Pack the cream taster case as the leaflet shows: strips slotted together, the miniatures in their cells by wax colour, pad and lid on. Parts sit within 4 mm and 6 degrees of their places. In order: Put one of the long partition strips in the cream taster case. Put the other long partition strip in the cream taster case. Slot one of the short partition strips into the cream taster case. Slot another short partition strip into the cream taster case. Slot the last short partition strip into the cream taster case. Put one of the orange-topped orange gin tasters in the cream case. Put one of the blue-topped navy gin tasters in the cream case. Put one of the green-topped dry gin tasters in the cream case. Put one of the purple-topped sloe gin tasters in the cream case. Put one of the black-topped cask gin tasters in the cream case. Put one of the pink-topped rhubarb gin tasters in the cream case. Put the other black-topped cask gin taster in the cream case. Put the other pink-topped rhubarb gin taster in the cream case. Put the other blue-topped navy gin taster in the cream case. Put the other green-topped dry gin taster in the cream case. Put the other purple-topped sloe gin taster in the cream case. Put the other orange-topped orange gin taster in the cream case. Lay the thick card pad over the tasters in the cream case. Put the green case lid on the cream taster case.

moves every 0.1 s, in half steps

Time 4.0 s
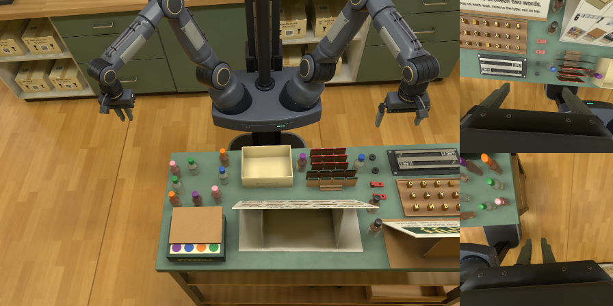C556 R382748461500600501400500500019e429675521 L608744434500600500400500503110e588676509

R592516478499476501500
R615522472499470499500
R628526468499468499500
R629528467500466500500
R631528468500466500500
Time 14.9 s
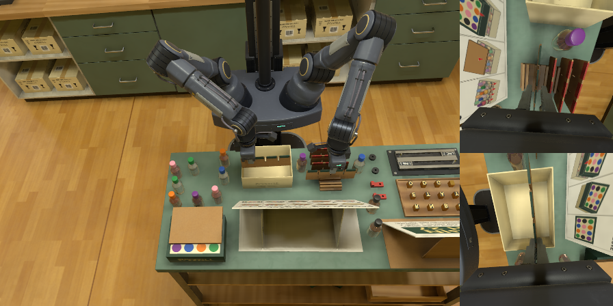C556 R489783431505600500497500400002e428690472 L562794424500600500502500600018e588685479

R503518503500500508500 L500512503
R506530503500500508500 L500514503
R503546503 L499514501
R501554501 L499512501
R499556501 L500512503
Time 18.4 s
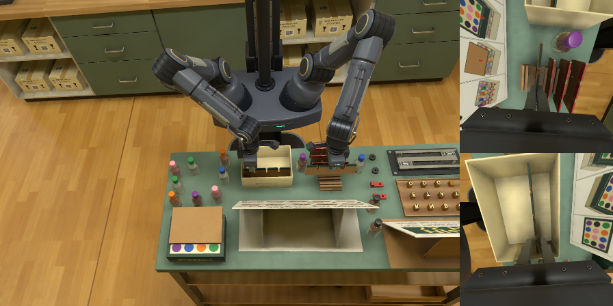C556 R489792431500600499496500400025e432694466 L560791425500600500502500600002e588685480

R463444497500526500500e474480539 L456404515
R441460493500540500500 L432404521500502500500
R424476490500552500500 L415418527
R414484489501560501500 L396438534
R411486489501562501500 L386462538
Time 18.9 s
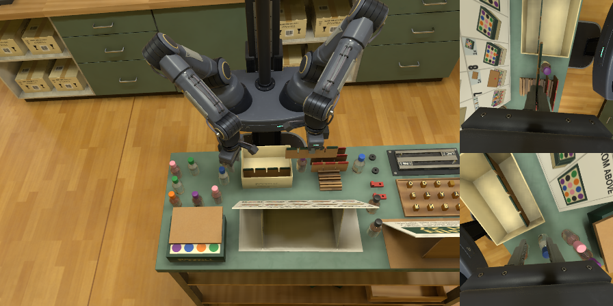C556 R472784428500600500454500411040e425688477 L540770431501600499503501600002e583679489

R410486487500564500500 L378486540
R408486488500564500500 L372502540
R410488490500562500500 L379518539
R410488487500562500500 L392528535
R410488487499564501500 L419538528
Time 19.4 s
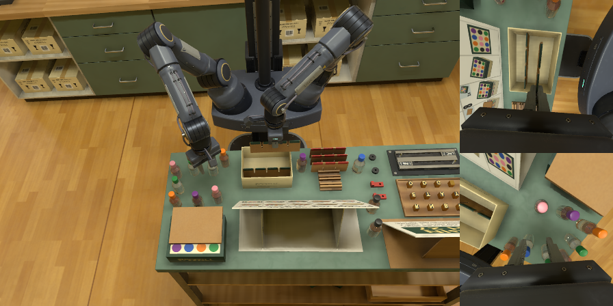C556 R448781424501600500413500450040e421685487 L509773440501600500503500600002e570680478

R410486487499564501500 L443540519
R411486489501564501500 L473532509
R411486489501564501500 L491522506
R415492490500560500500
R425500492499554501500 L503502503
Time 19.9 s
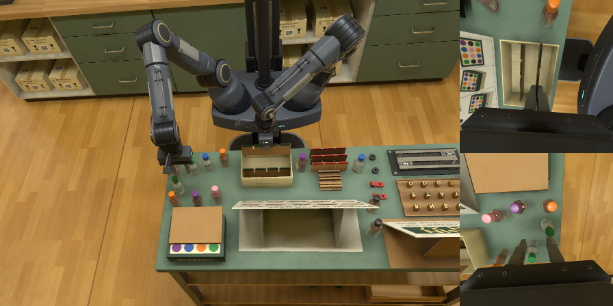C556 R425779421500600500400500504040e419685491 L504780442500600500503500600002e564682473

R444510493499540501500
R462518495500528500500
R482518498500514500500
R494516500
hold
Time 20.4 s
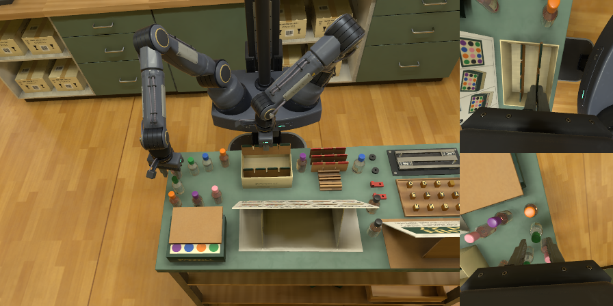C556 R417783420500600500403500522040e417686489 L503780442500600500503500600002e564682473

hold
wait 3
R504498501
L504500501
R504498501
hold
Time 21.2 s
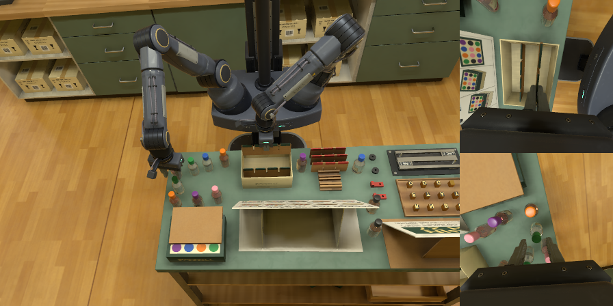C556 R418783420500600500402500522040e417686489 L504780442500600500503500600002e564682473

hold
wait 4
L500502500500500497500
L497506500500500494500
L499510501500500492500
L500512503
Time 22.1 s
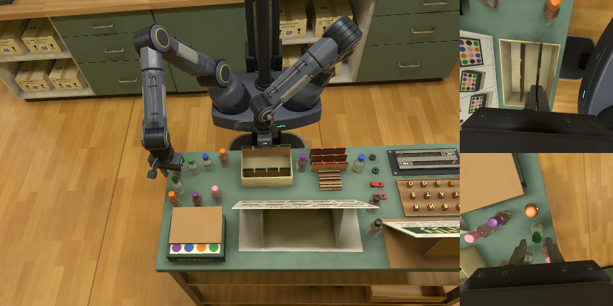C556 R418783420500600500402500522040e417686489 L503781442504600500503500600002e562683472

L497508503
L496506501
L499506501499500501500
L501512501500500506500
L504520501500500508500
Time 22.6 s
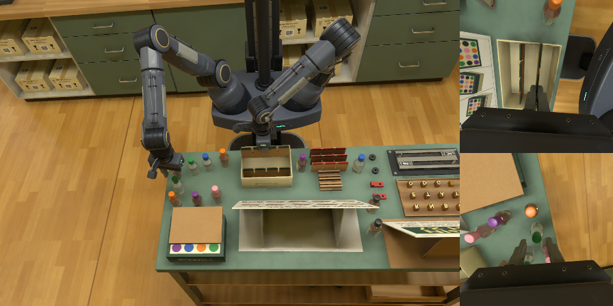C556 R418783420500600500402500522040e417686489 L503784442503600500503500600002e561684471

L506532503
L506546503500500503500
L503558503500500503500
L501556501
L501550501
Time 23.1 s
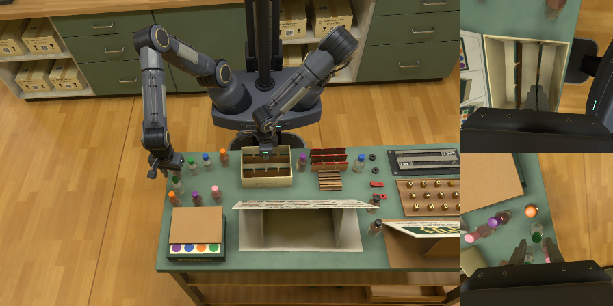C556 R418783420500600500402500522040e417686489 L503796442500600500503500600002e559687465

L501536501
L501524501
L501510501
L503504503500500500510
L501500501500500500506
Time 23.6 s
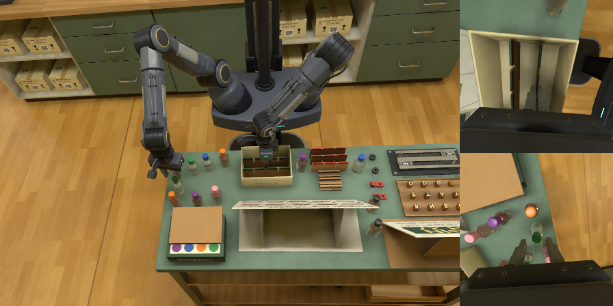C556 R418783420500600500402500522040e417686489 L503802442500600500503500600002e556689463

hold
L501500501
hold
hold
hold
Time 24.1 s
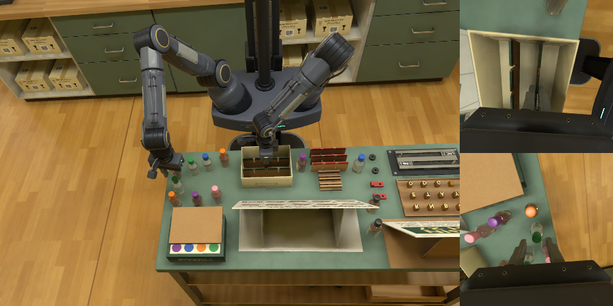C556 R418783420500600500402500522040e417686489 L503802442500600500503500600006e556689463

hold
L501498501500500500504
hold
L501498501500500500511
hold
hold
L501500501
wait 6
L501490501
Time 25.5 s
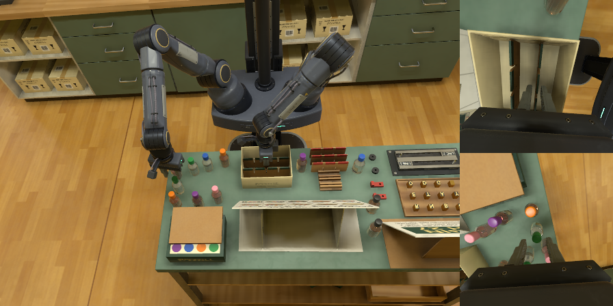C556 R418783420500600500402500522040e417686489 L503802442500600500503500600017e556689462

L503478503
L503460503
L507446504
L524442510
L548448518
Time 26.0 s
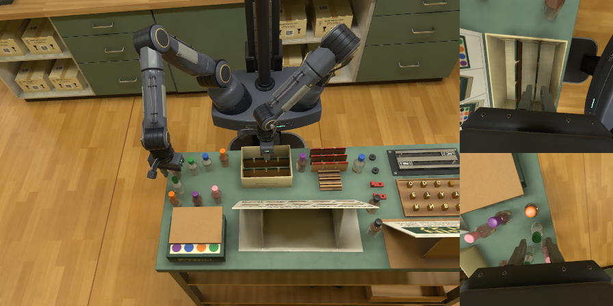C556 R418783420500600500402500522040e417686489 L505792443500600500503500600017e562685469

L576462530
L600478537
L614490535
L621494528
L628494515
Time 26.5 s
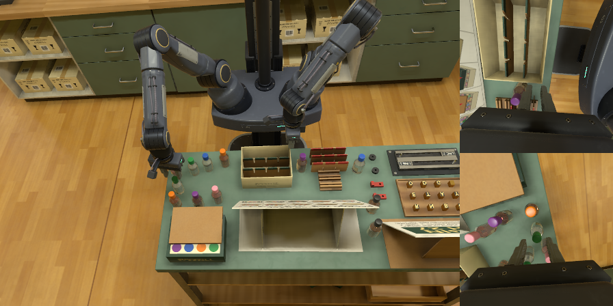C556 R418783420500600500402500522040e417686489 L530786450500600500503500600017e579679487

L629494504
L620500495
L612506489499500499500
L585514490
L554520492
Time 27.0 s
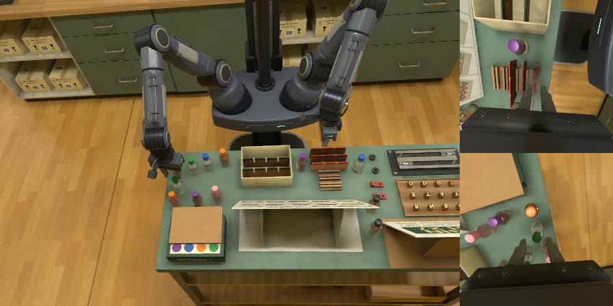C556 R418783420500600500402500522040e417686488 L559787449499600499503501600017e587677502

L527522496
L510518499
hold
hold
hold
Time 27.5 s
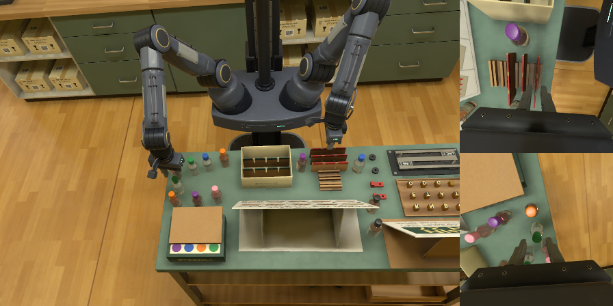C556 R418783420500600500402500522040e417686489 L563791448500600499503501600017e588678500

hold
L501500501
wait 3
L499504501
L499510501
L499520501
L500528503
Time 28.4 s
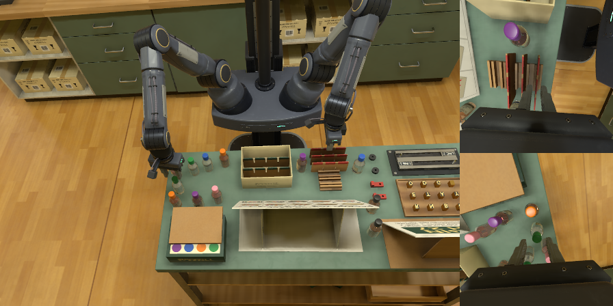C556 R418783420500600500402500522040e417686489 L562793448500600499503501600017e588678497

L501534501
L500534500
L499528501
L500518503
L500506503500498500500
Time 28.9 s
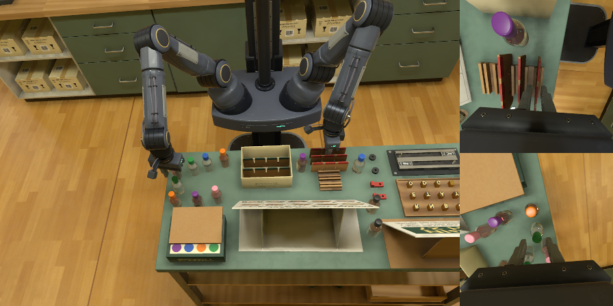C556 R418783420500600500402500522040e417686489 L562801448500600499503501600017e588681490

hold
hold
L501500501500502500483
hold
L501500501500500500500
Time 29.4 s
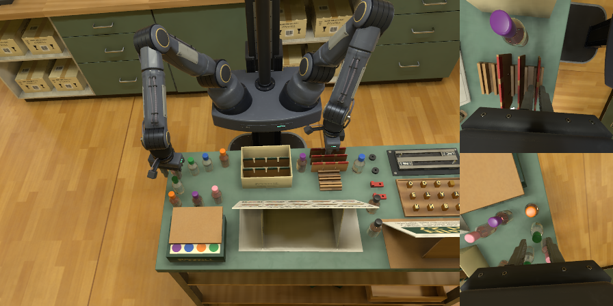C556 R418783420500600500402500522040e417686489 L562801448500600500503500600004e588681490

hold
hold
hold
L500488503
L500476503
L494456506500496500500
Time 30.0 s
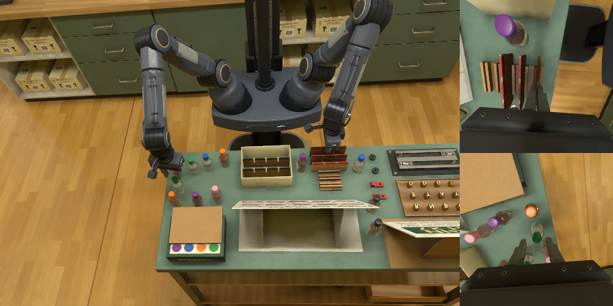C556 R418783420500600500402500522040e417686489 L562798448500600500502500600002e588680492

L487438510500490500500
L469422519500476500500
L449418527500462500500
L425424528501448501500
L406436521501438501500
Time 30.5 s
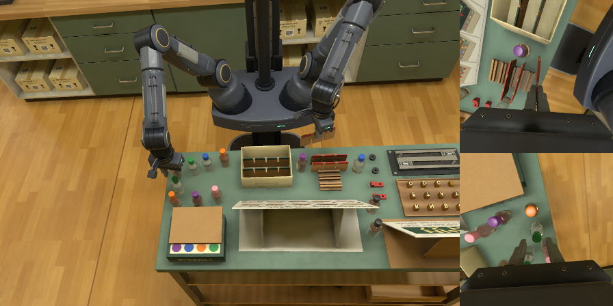C556 R418783420500600500402500522040e417686489 L550779453500600500471501596002e586676507

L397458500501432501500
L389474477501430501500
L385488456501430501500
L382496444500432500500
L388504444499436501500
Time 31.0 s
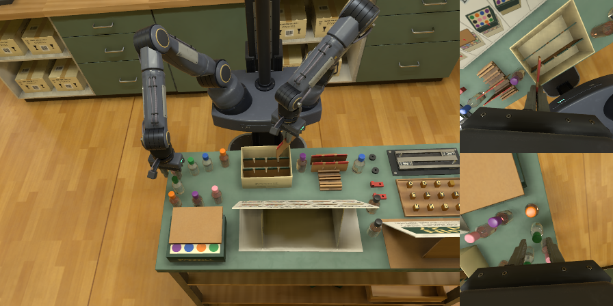C556 R418783419500600500402500522040e417686488 L520774444501600501421500562002e576677488

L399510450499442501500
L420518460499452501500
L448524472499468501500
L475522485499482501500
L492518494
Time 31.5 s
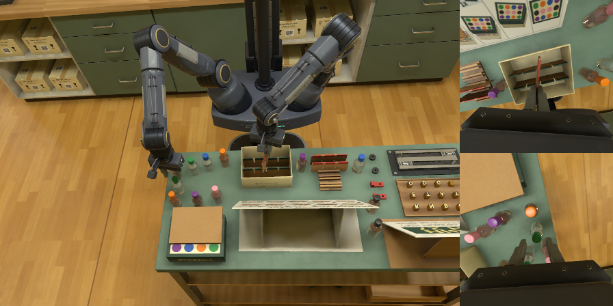C556 R418783420500600500402500522040e417686489 L504779436501600501406500534002e562682474

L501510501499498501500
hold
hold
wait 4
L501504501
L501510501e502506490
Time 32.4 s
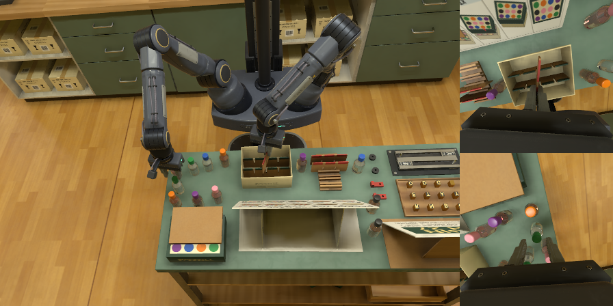C556 R418783420500600500402500522040e417686489 L505780436500600500406500534002e561682473

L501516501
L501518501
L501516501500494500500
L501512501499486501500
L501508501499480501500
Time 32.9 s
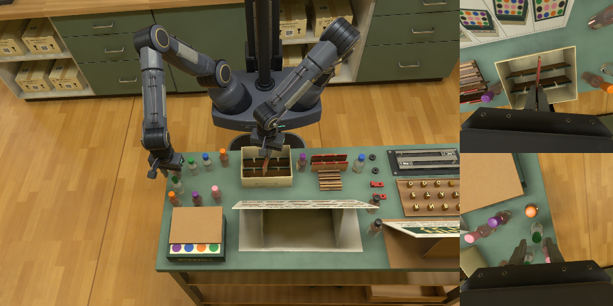C556 R418783420500600500402500522040e417686489 L505785436500600500404500529002e561683471

L501508501500474500500
L500508503500472500500
L501508501500472500500
L503512503500478500500
L501518501500484500500
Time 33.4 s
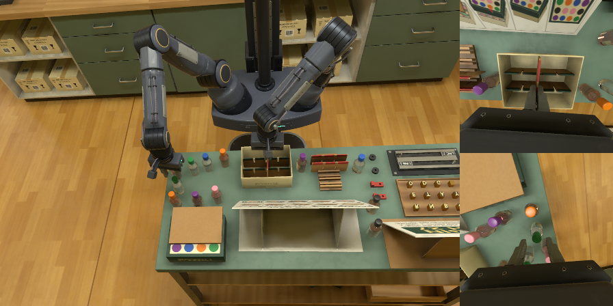C556 R418783420500600500402500522040e417686489 L505787436500600500400500507002e558683471

L500524503
L499528501
L496520501
L494512503
L494508503
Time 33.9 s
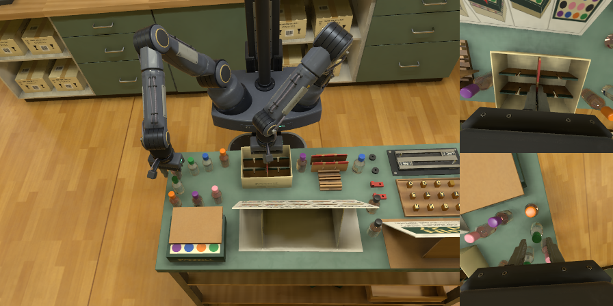C556 R418783420500600500402500522040e417686489 L504793436500600500400500504002e555685469

L497510503
L499516501
L501524501
L501532501
L501534501
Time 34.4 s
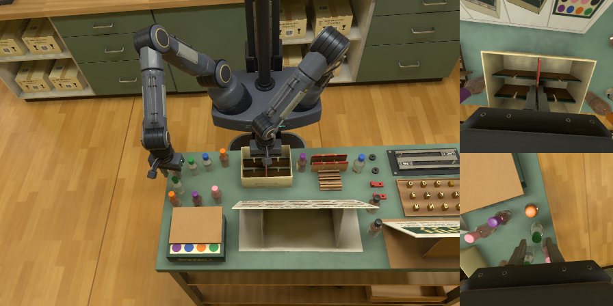C556 R418783420500600500402500522040e417686489 L503798436500600500400500504002e553687466

L501524501
L503512503500498500515
hold
hold
hold
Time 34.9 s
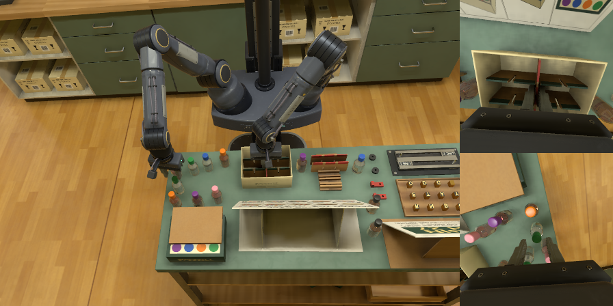C556 R418783420500600500402500522040e417686489 L503802436500600500400500503016e551688464

hold
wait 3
L501490501
L501478501
L501458501
L507442502500496500500
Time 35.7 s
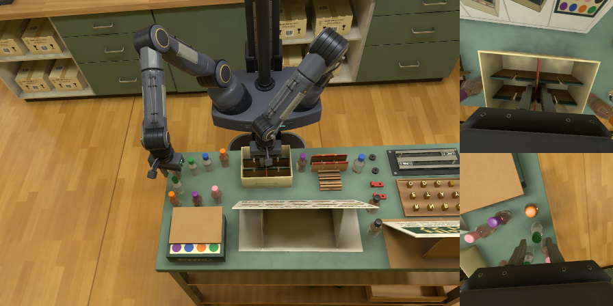C556 R418783420500600500402500522040e417686489 L503798436500600500400500503017e553686466

L520434503500486500500
L535434505500474500500
L552444505500460500500
L568456507500446500500
L579470507500438500500
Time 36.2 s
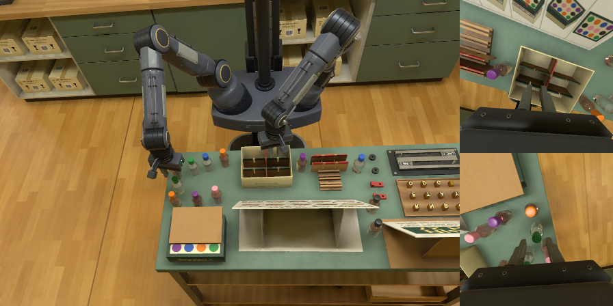C556 R418783420500600500402500522040e417686489 L513783437500600500403500475017e563679478

L585480507500436500500
L588490507500436500500
L590496507499434499500
L589500509501436499500
L590500507501436499500
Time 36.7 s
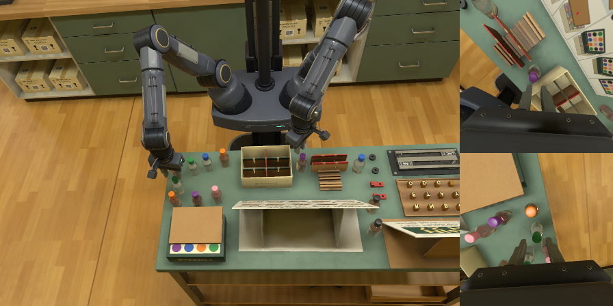C556 R418783420500600500402500522040e417686489 L536780438500600500433500425017e573676490

L590506507500436500500
L588512507499436499500
L583520509499438499500
L575528506500444500500
L556534507500458500500
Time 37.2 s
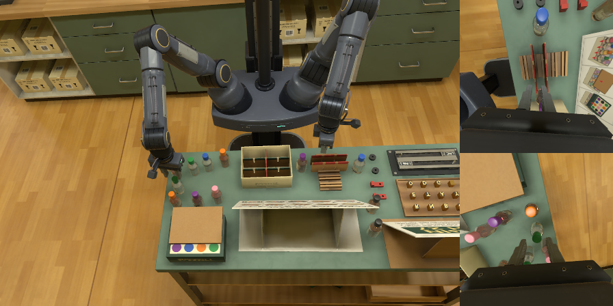C556 R418783420500600500402500522040e417686489 L557784440500600500483500401017e579676497

L537536503501472499500
L520528503500486497500
L507520502499494499500
L501510501
hold
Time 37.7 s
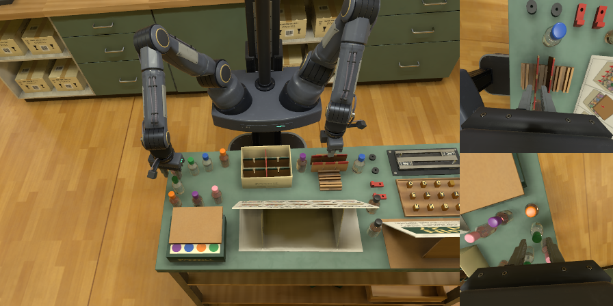C556 R418783420500600500402500522040e417686489 L562791440501600500497500400017e578676493

hold
L500498503
hold
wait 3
L501504501
L501510501
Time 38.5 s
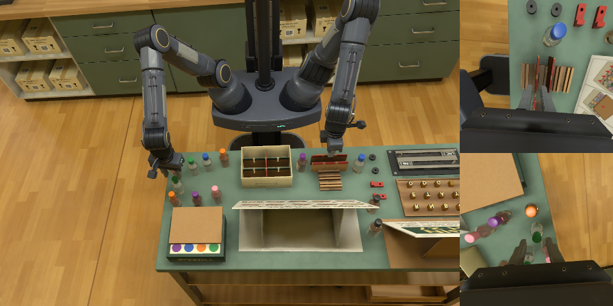C556 R418783420500600500402500522040e417686489 L562791440501600500497500400017e578676493

L500520503500500503500
L500528503
L500532503
L500532503
L501526501
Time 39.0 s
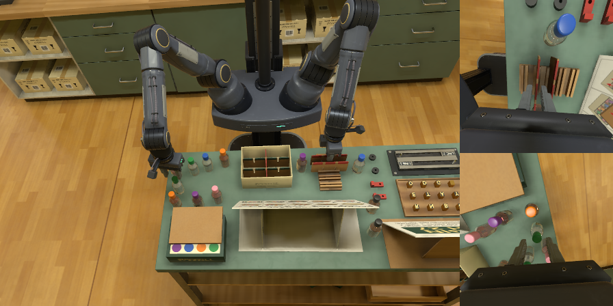C556 R418783420500600500402500522040e417686489 L562799440500600500497500400017e577678487

L501516501e503508483
L501508501
L500502503500498500500
hold
L500498503500500500483
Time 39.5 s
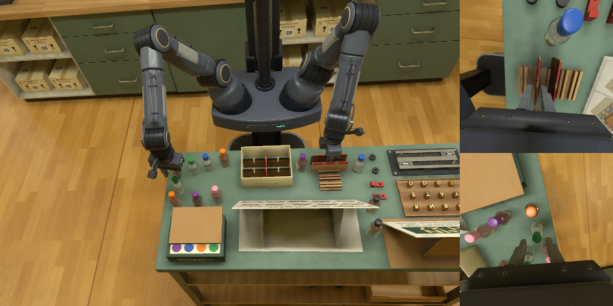C556 R418783420500600500402500522040e417686489 L562801440500600500498500400017e577679484

L501498501
hold
hold
hold
hold
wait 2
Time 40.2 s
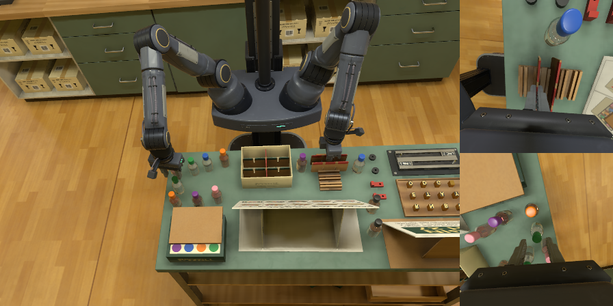C556 R418783420500600500402500522040e417686489 L562801440500600500497500400002e577679485

L501490501
L500478503
L496458501500502500500
L490440501500506500500
L475424500500518500500
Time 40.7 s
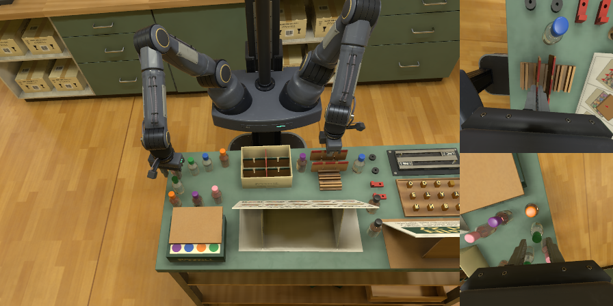C556 R418783420500600500402500522040e417686489 L561791440500600500494500400002e578677491

L456414501500530500500
L434410497500542500500
L417416497500552500500
L398434495500558500500
L387454495501560501500
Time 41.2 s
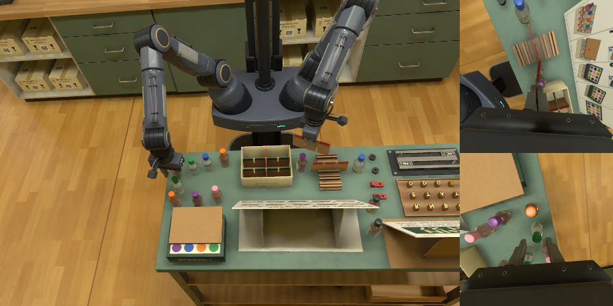C556 R418783420500600500402500522040e417686489 L540771439500600500453500412002e578675499

L377476496501560501500
L373492495500560500500
L373504495499560501500
L373510495499558501500
L380520496500556503500
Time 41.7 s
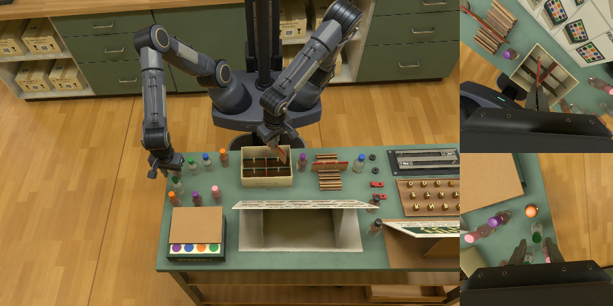C556 R418783420500600500402500522040e417686489 L507770437500600500415500448002e564677484

L391530497500550503500
L419538497499538501500
L446538499499526501500
L475530500499514501500
L492520500
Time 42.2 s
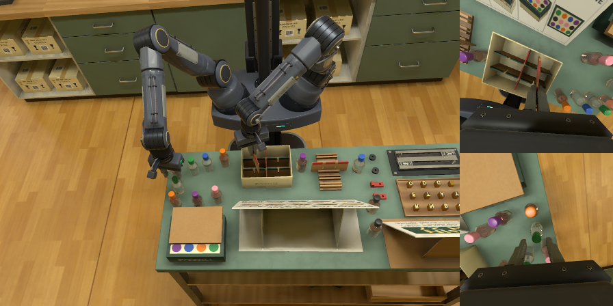C556 R418783420500600500402500522040e417686489 L491779436500600500404500472002e550682473

L501510501
hold
hold
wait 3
L504504501
L504510501501500499500
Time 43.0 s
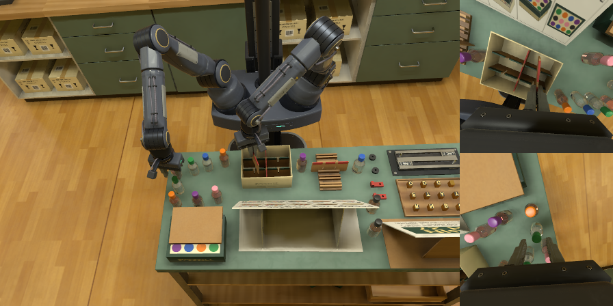C556 R418783420500600500402500522040e417686489 L491780436499600500404499472002e550683473

L504516501
L503518500
L503516500500506500500
L503512503500514500500
L501508504499522501500
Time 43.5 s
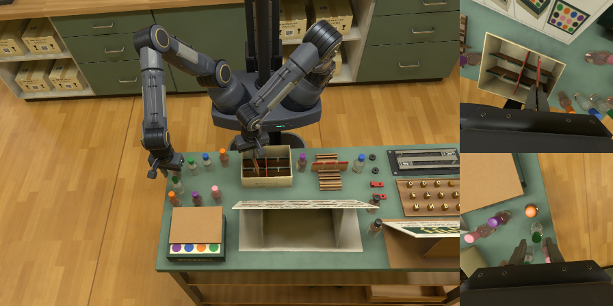C556 R418783420500600500402500522040e417686489 L492785436500600501403501476002e548684471

L501502501499528501500
L503500500500532500500
L501502501500528500500
L501506504500520500500
L503512503500512500500
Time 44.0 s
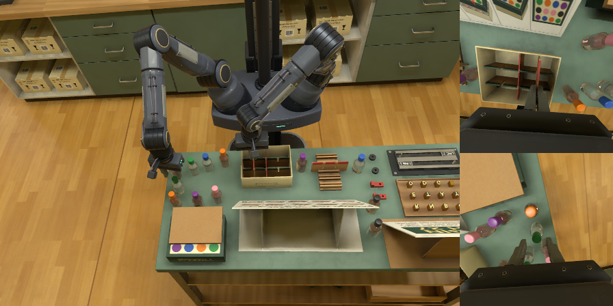C556 R418783420500600500402500522040e417686489 L491786436500600500400500500002e549685469

L503522500500506500500
L503534500
L501544501
L503550503
L503550503e486522474
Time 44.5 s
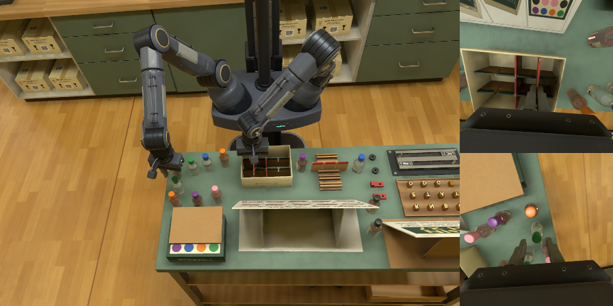C556 R418783420500600500402500522040e417686489 L492795436500600501400500503002e546688465

L501544501
L501528501
L501512501500500500515
hold
L501500501
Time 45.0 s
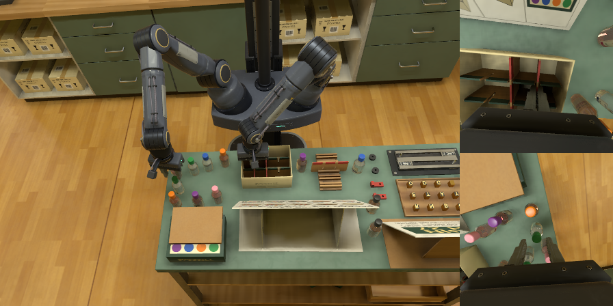C556 R418783420500600500402500522040e417686489 L492802436500600501400500503002e544691462

hold
hold
hold
hold
hold
hold
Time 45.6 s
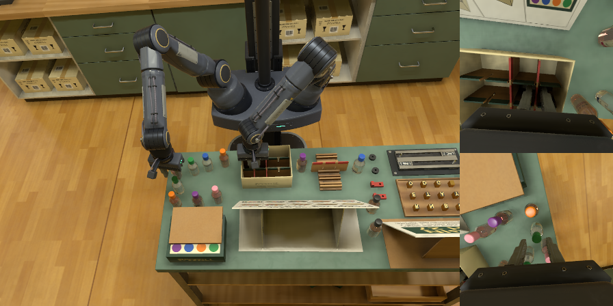C556 R418783420500600500402500522040e417686489 L491802436500600501400500503017e544691462

hold
L501490501
L503476503
L504456501
L507442502499496501500
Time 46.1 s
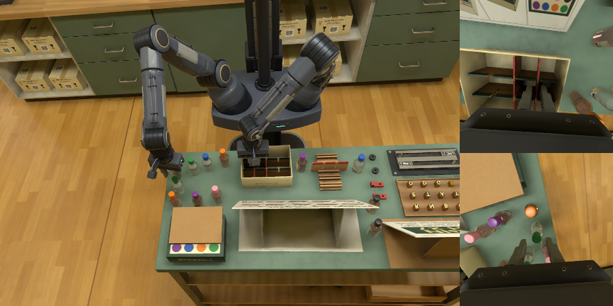C556 R418783420500600500402500522040e417686489 L492796436500600501400500502017e546689464

L523434500499486501500
L541434499500474500500
L565444498501458499500
L584454497500446500500
L595470497500440500500
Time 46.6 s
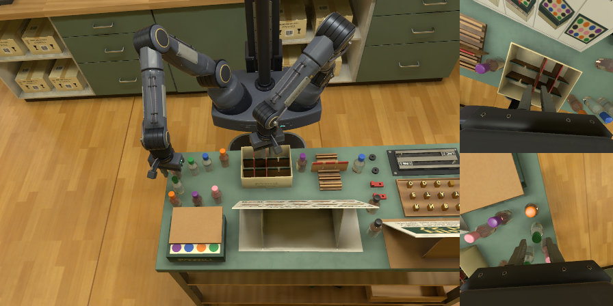C556 R418783420500600500402500522040e417686489 L507782435500600500405500469017e558681475

L599480496500438500500
L603490498500434500500
L605496496500436500500
L608498496501434499500
L606500495500434497500
